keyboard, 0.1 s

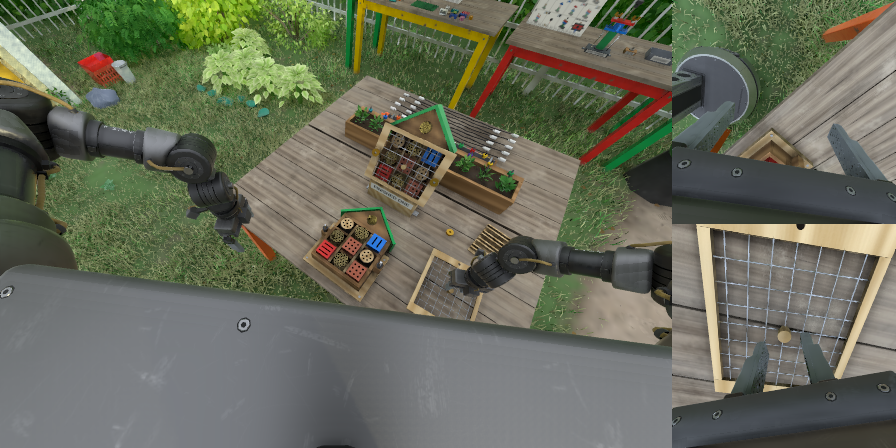R 414 786 178, 0 100 0, 98 0 -20, 38. L -281 617 313, 1 100 0, 6 0 100, 110. Base. Camera 848, 0 88 48, 100 0 0

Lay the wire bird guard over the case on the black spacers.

R> f10 s1
